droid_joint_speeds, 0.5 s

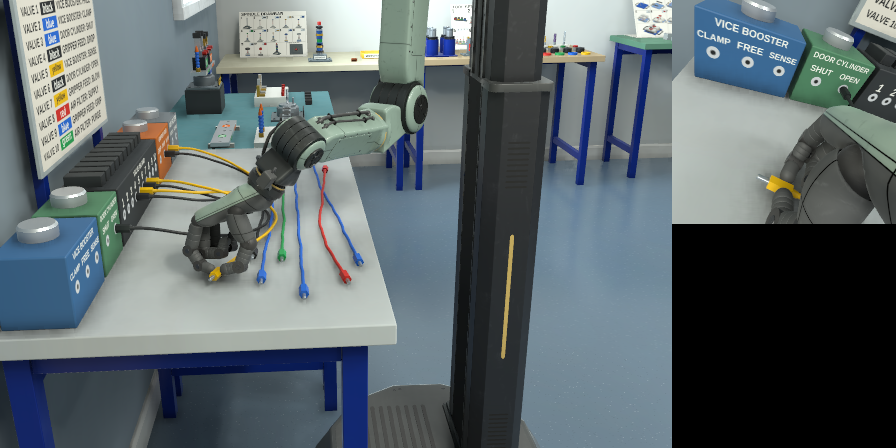R joints -55 -1 98 -33 -75 83, 437 334 859, 9 24 -97, 94 -35 0, 1, tips 23 41 128, 25 68 130, 8 53 85, -14 48 76. Torso joints 768. Base. Camera 275 1443 1357, -3 -94 -35, -100 4 -1

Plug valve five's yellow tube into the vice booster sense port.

[0.00, 0.01, 0.17, 0.02, -0.15, -0.10, 1.00, -0.001, 0.007, -0.002, 0.000, -0.006, -0.001, 0.000, 0.000, -0.010, 0.000, 0.002, -0.009, 0.000, 0.000, 0.000, 0.000]
